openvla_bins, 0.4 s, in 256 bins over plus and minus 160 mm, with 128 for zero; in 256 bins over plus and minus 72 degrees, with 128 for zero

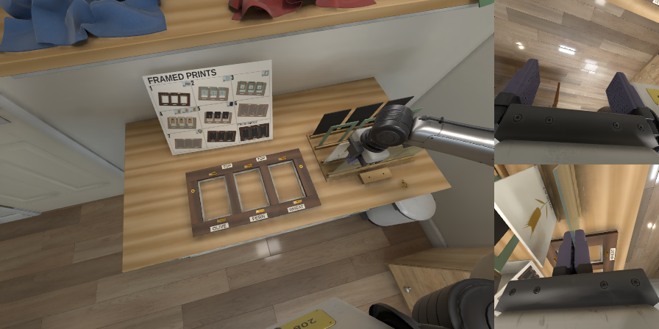R 338 -20 605, 0 41 91, 23 89 -40, 2. L -377 219 165, 0 41 91, 94 -31 14, 94. Base. Head -20 66. Camera 1521, 0 -41 -91

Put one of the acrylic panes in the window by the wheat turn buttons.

127 125 120 128 128 128 0 128 128 128 128 128 128 255 128 128 128 128 128
